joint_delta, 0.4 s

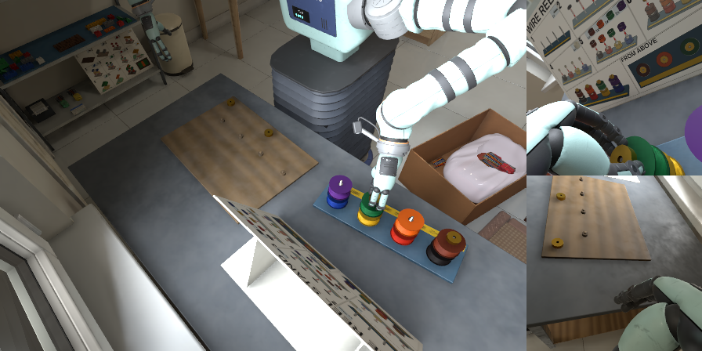R joints 40 94 -25 105 143 -93 12, 423 -367 901, -45 -3 -89, 64 69 -34, 81, tips 13 -10 103, 18 89 104, 3 90 105. L joints 73 115 -85 128 -149 59 -104, 430 468 847, 0 0 -100, -83 -56 -1, 19, tips 21 -24 104, 20 -55 105, 5 -56 105. Torso joints 162. Base. Camera 873 617 1500, -38 -47 -80, -72 70 -7

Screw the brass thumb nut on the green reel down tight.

R502498499499499498501500t500500500i500500500m500500500 L495511497494517456475518t494511500i499490500m500491500
